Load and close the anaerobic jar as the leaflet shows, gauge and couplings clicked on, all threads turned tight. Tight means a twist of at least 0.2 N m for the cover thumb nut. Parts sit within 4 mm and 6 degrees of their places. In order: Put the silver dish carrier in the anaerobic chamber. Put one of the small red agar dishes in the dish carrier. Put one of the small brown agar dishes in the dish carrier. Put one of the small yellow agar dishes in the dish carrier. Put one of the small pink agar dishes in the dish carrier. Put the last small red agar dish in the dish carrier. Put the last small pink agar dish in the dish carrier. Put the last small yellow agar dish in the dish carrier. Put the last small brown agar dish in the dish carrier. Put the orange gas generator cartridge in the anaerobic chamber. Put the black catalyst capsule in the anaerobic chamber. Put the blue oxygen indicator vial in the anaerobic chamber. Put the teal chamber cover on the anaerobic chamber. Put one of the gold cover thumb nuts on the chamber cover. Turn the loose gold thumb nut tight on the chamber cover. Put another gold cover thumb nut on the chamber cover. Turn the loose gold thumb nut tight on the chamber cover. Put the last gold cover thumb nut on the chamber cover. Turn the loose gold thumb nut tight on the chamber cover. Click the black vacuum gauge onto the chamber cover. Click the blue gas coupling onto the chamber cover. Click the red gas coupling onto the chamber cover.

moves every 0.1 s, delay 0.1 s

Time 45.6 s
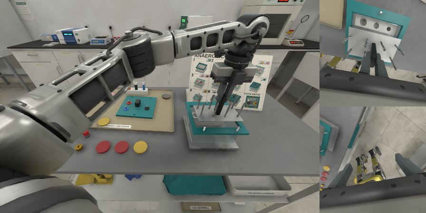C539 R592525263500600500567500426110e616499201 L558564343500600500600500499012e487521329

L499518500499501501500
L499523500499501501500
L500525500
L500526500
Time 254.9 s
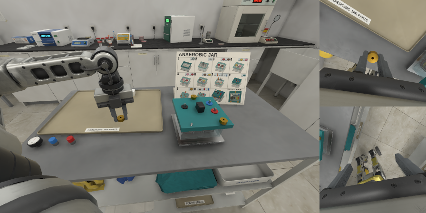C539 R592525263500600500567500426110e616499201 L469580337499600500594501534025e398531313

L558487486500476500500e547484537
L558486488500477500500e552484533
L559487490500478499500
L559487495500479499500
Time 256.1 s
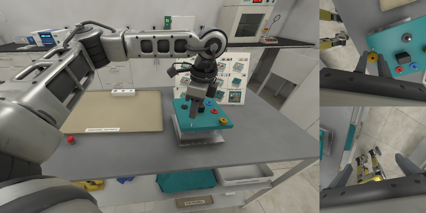C539 R592526263500600500567500426110e616499202 L531569331500600500547500588025e459518336

hold
L500500500
L500502500
L500510500
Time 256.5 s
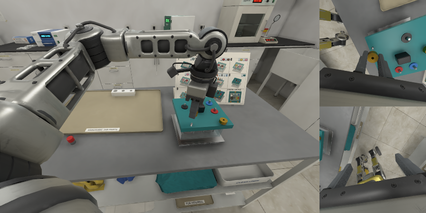C539 R592526263500600500567500426110e616499201 L531570331500600500547500588025e459518336

L501518500500500499500
L501521500
L501519500e499506501
L500515500e501502500
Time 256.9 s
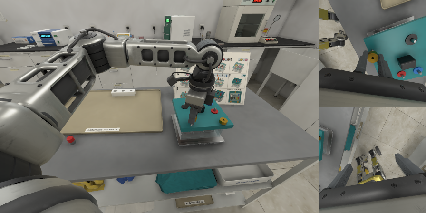C539 R592526263500600500567500426110e616499201 L531577331500600500547500588025e459521337

L500510500e501502500
L500505500
L500502500
hold
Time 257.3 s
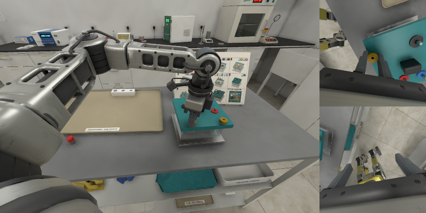C539 R592525263500600500567500426110e616499202 L531580331501600500547500588025e459522337

hold
L500501500500524500505
L500501500500549500500
L500501500500558500500
L500501500500559500500
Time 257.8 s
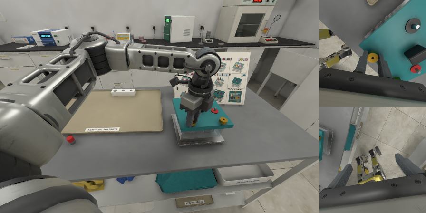C539 R592525263500600500567500426110e616499202 L531580331500600500575500567025e459523337

L500501500500559500500
L500501500500559500500
L500501500500559500500
L500501500500559500500e501499500
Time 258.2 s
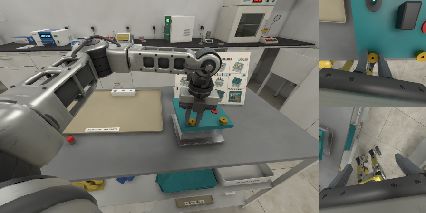C539 R592525263500600500567500426110e616499202 L531580331500600499599500485025e459525337

L500501500500559500500
L499501500500559500500
L499501500500559500500
L499501500500559500500
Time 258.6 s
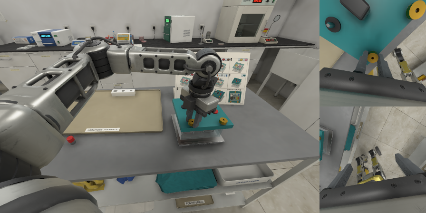C539 R592526263500600500567500426110e616499202 L531581331500600500551500414025e460526338

L499501500500559500500
L499501501500559500500
L499501501500559500500
L499501501500559500500
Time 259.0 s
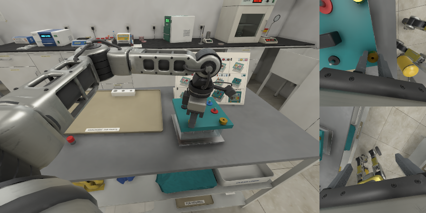C539 R592526263500600500567500426110e616499202 L531581331500600500466500406025e459527338

L499501501500559500500
L500501501500558500500e499499500
L500501500500558500500
L500501500501559500500
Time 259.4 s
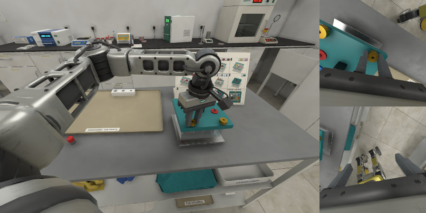C539 R592526263500600500567500426110e616499202 L531581331500600500403500476024e459528338

L500501500501559500500
L500501500500559500500
L500501500500559500500
L499501500500559500500
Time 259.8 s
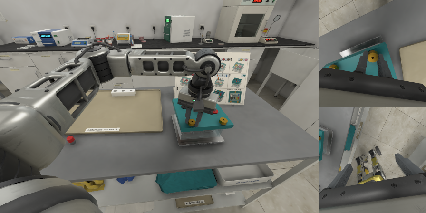C539 R592526263500600500567500426110e616499202 L531581331501600500420500560024e459529338

L499501500500559500500
L499501500501555500500e500500500
L499501500500535500500
L499501500500513500500
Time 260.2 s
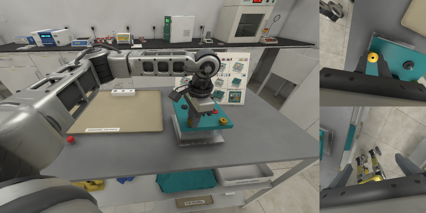C539 R591526263500600500567500426110e616499202 L531581331501600500489500599024e459530338

hold
hold
L499501501500476501510
L499501501500453501509
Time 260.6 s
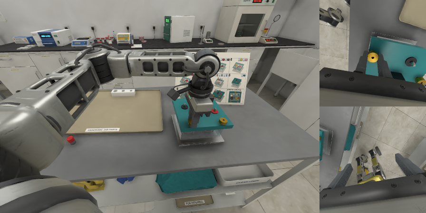C539 R592526263500600500567500426110e616499202 L531581331501600500490500600024e459530338

L500501500500444500500
L500500500500444500500e499497500
L500500500500444500500
L500499500500444500500
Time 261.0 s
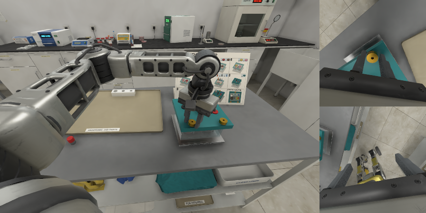C539 R592526263500600500567500426110e616499201 L531582331500600500420500560033e459530338

L500500500500444500500
L500499500500445500500
L500500500500445500500e499496500
L500500500501444500500
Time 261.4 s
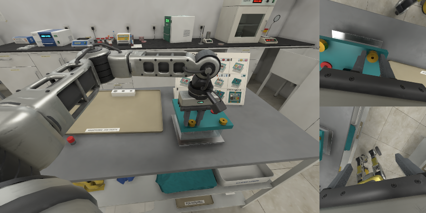C539 R592526263500600500567500426110e616499201 L531582331500600500402500482033e459530338

L500500500501444500500
L500500500500444500500
L500500500500444500500
L500500500500444500500e501495499
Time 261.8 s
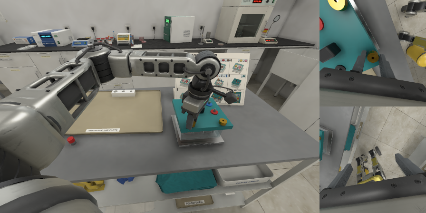C539 R592527263500600500567500426110e616499201 L531582331499600500448500415033e460529338

L500500500500445500500
L500499500500445500500
L500499500500444500500
L500500500500444500500
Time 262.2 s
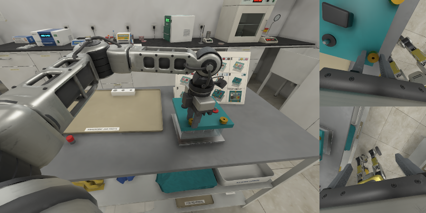C539 R592525263500600500567500426110e616498202 L531580331499600500528500404033e460526337

L500500500500444500500
L500500500500444500500
L500500500500444500500
L500500500500445500500
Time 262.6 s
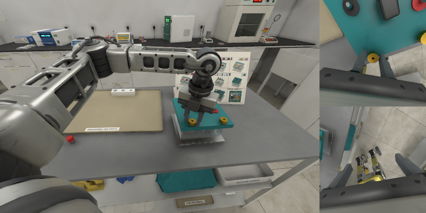C539 R592525263500600500567500426110e616499202 L531580331500600499590500457033e459525337

L500500500500445500500
L500500500500444500500e499495500
L500501500500444500500
L500501500500444500500
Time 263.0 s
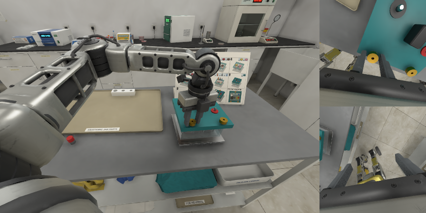C539 R592525263500600500567500426110e616499202 L531581331500600499596500528033e459525337

L500501500500444500500
L501499500500448500500
L500500500500468500500
L500500500500489500500
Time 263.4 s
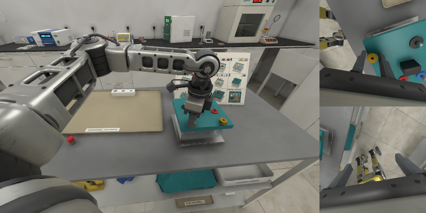C539 R592526263500600500567500426110e616499201 L531581331501600500540500592033e459524337

hold
hold
L500500499500523500489e500499500
L500500499500546500500
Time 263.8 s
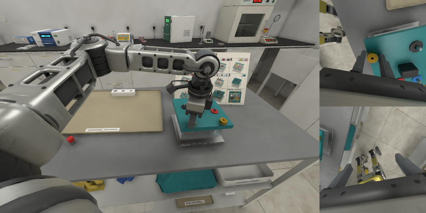C539 R592526263500600500567500426110e616499201 L531581331501600500540500592033e459524337

L500500500500555500500
L500500500500556500500
L500500500500556500495
L500500500500556500500
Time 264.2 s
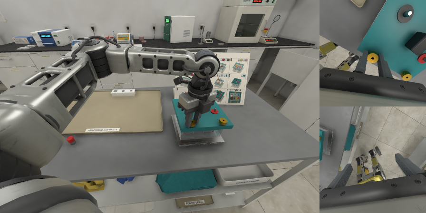C539 R592526263500600500567500426110e616499201 L531582331501600499594500534025e459525337

L500500500500556500500
L500500500500556500500e500500500
L500500500500556500500
L500500500501555500500
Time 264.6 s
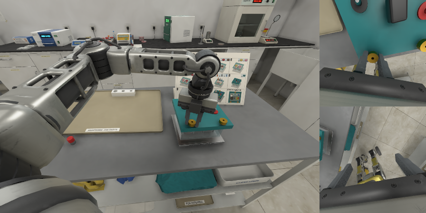C539 R592526263500600500567500426110e616499201 L531582331500600499588500452025e459526338

L499500500500555500500
L499500500500556500500
L499500500500556500500
L499500501500556500500
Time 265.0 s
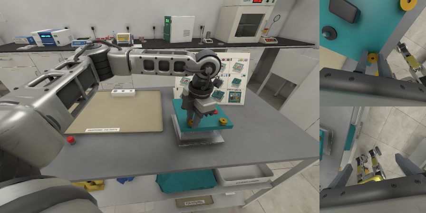C539 R592526263500600500567500426110e616499201 L531582331500600500524500403025e459527338

L499500501500556500500
L499501501500556500500e499500500
L499501501500556500500
L499501501500555500500
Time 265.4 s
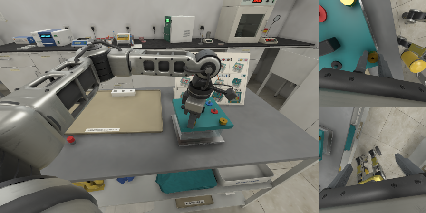C539 R592526263500600500567500426110e616499202 L531582331500600500444500417025e460528338

L499501501500555500500
L500501501501556500500
L500501501501556500500
L500501501500556500500
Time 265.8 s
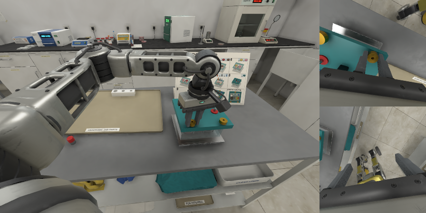C539 R592526263500600500567500426110e616499202 L531582331500600501401500486025e459529338

L500501501500556500500e499500500
L500501501500556500500
L500501501500556500500
L500501501501555500500
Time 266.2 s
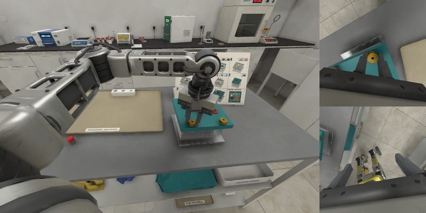C539 R592526263500600500567500426110e616499202 L531581331500600500417500556025e459529338

L500501501501555500500
L500501501500552500500
L500501501500533500500
L500501500500512500500
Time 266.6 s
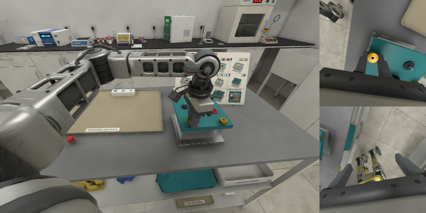C539 R592525263500600500567500426110e616499202 L531581331501600500489500599025e459530338

hold
hold
L499501501500477500510e499497500
L499501501500453500508
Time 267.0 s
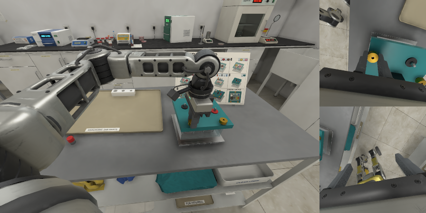C539 R592526263500600500567500426110e616499202 L531581331501600500490500600026e459530338

L500500500500444500500
L500500499500445500500
L500499500500445500500
L500500500500444500500e500497500
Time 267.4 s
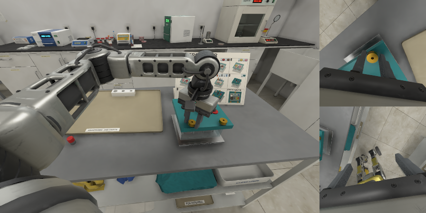C539 R592526263500600500567500426110e616499201 L531582331500600501421500561033e459530338

L501500500500444500500
L500500500500444500500
L500500500500444500500
L500500500500444500500e499497500
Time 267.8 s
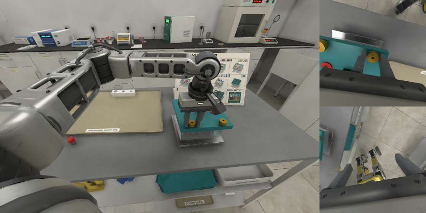C539 R592527263500600500567500426110e616499201 L531583332500600501402500481033e460530338

L500500499500445500500
L500500500500445500500
L500500500500444500500
L500500500500444499500e500495499
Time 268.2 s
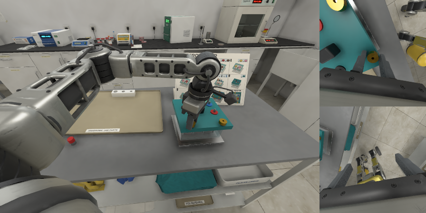C539 R592527263500600500567500426110e616499201 L531583331499600500448500415033e460529338

L500500500500444499500
L500499500500444500500
L500499500500444500500
L500500500500445500500
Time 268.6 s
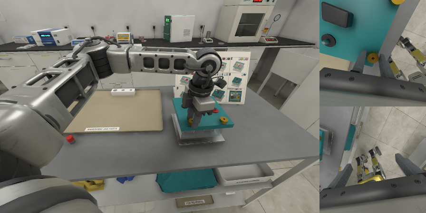C539 R592524263500600500567500426110e616498202 L531581331499600500528500404033e460526337

L500500500500445500500
L500500500500444500500
L500500500500444500500
L500500500500444500500
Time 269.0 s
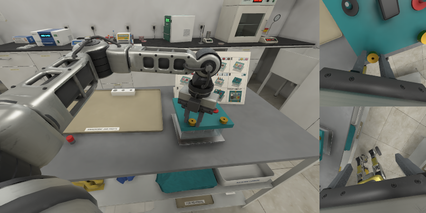C539 R592525263500600500567500426110e616498202 L531581331500600500590500457033e459525337

L500500500500444500500
L500500500500444500500e500496500
L500500500500445500500
L500501500500445500500
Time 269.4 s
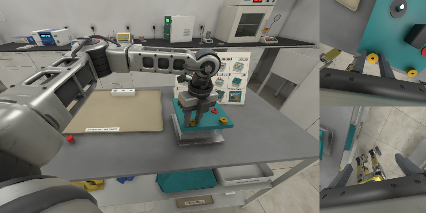C539 R592525263500600500567500426110e616499202 L531581331500600500593500538033e459525337

L500501500500444500500
L500500500500448500500e500494499
L500500500500467500500
hold
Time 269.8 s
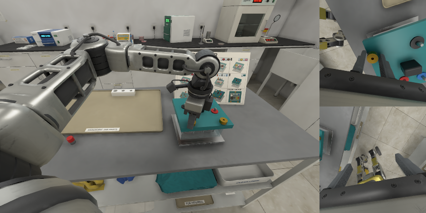C539 R592526263500600500567500426110e616499201 L531582331501600500546500589033e459523337

hold
hold
L500500500500523500489
L500500500500546500500
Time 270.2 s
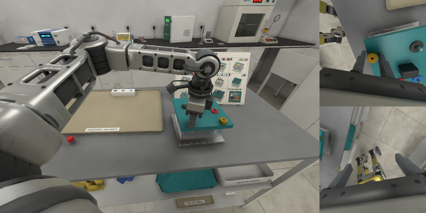C539 R592525263500600500567500426110e616499202 L531581331501600500536500593033e459523337

L500500500500555500500
L500500500500556500500
L500500500500556500494
L500500500500556500500
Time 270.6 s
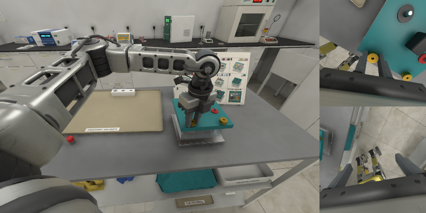C539 R592525263500600500567500426110e616499202 L531581331500600500594500534026e459525337

L500500500500556500500
L500500500500556500500
L500500500500556500500e501499500
L500500500500556500500
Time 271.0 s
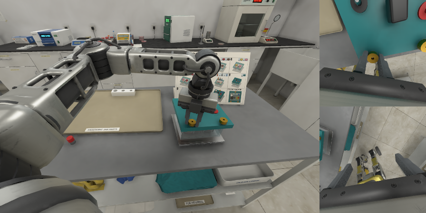C539 R592525263500600500567500426110e616499202 L531581331500600499588500452026e459526338

L500500500500556500500
L499500500500556500500
L499500500500556500500
L499500501500555500500
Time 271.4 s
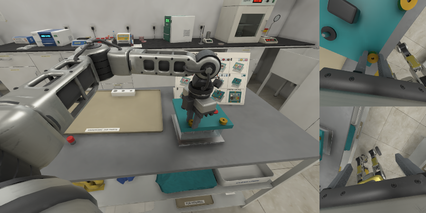C539 R592526263500600500567500426110e616499201 L531582331500600500523500403026e459527338

L499500501500555500500
L500500501500556500500
L500500501500556500500
L500500501500556500500e498498500
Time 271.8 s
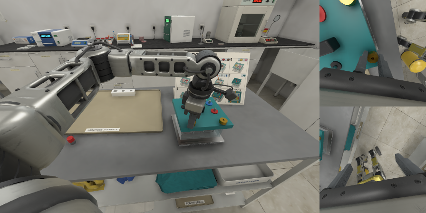C539 R592526263500600500567500426110e616499202 L531582331499600500444500417026e460529338

L499500501500556500500
L500500501500556500500
L500500501500555500500
L500500501500555500500
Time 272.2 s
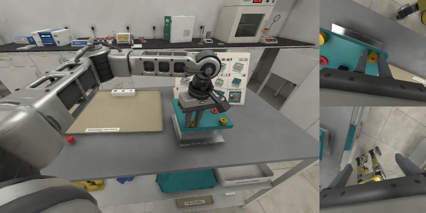C539 R592526263500600500567500426110e616499202 L531582331500600500401500486026e460528338

L500500501500556500500
L500500501500556500500
L500500501500556500500
L500500501500556500500
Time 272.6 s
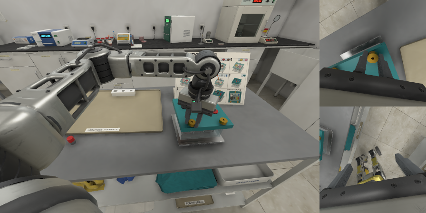C539 R592526263500600500567500426110e616499202 L531582331500600501423500564026e459530338

L500500501500556500500e498498500
L500500501500552500500
L500500501500532500500
L500500501500512500500
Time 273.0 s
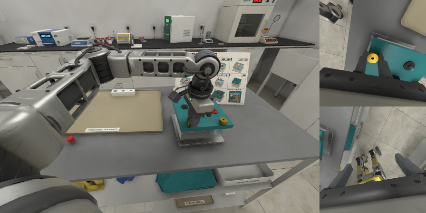C539 R592525263500600500567500426110e616499202 L531582331500600500490500599026e459529338

hold
hold
L500500501500476500510
L500500501500453500507
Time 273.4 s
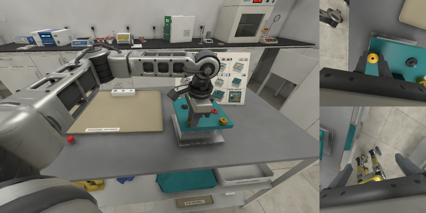C539 R592525263500600500567500426110e616499202 L531582331500600500491500600026e459530338

L500500500500444500500
L500500499500444500500
L500500499500444499500
L500500500500444499500e499497500
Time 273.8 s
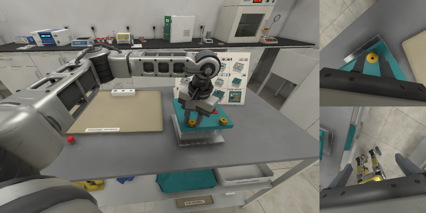C539 R592525263500600500567500426110e616499202 L531582331500600501421499561033e459530338

L500500500500444500500
L500500500500444500500
L500500500500444500500
L500500500500444500500
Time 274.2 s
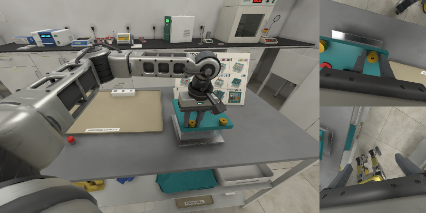C539 R592526263500600500567500426110e616499201 L531582331500600501402500482033e459529338

L500500500500444500500e499497500
L500500500500445500500
L500500500500445500500
L500500500500444500500
